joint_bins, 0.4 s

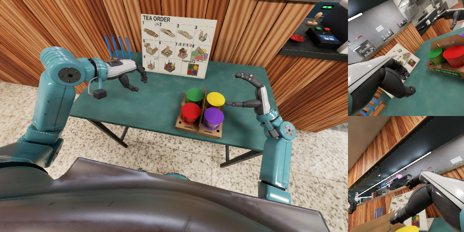R joints 11 8 11 100 112 -56 -36, 497 -152 202, 22 97 -9, 71 -10 69, 91, tips 15 -7 124, 21 100 125, 4 100 125. L joints 22 40 -1 137 53 -79 12, 455 212 203, 23 -21 -95, -84 45 -30, 31, tips 15 -24 124, 21 -70 125, 5 -70 125. Torso joints 274. Base. Camera 147 13 533, 50 10 -86, 20 -98 0

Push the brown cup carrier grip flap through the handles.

133 123 121 115 145 134 108 244 128 128 128 128 128 128 128 128 128 164 117 78 127 120 121 103 83 128 128 128 128 128 128 128 128 128 128 128 128 128
